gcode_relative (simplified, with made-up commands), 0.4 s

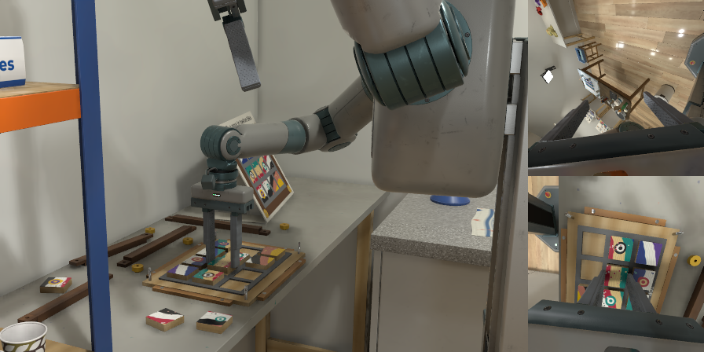R 476 -261 36, 0 0 -100, 99 -15 0, 49. L 273 261 519, -41 65 -64, -1 -70 -71, 128. Base. Camera 35 999 539, 26 -94 -23, -96 -27 1

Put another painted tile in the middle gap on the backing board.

T1 G91 G1 X-0.6 Y0.4 Z-4.9 A0.0 B0.0 C0.0 S39.1
